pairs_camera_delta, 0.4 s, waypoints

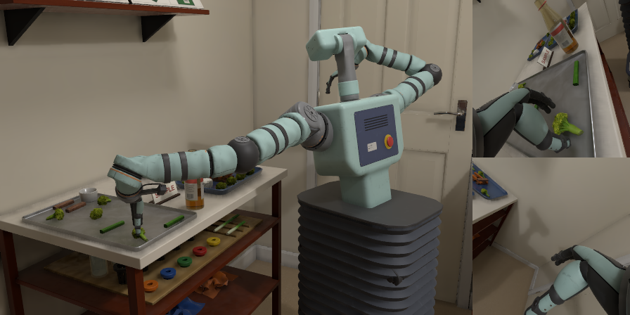R 426 -276 1969, 2 97 25, -67 -17 72, 81, tips 13 -10 103, 18 89 104, 3 90 105. L -257 179 1220, 3 97 25, 23 24 -94, 52, tips 12 -7 104, 20 -72 106, 6 -71 105. Base. Camera 508, -2 -97 -25

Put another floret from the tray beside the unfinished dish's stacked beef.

R: position x=+0 y=+1 z=+0 | L: position x=+1 y=+13 z=+4 rotation rx=+0.0 ry=+0.1 rz=+0.0 grip=+1 thumb thumb_x=+0 thumb_y=+0 thumb_z=+0 index index_x=+0 index_y=+0 index_z=+0 middle middle_x=+0 middle_y=+0 middle_z=+0 | base forward=+0 left=+0 turn_left=+0.0
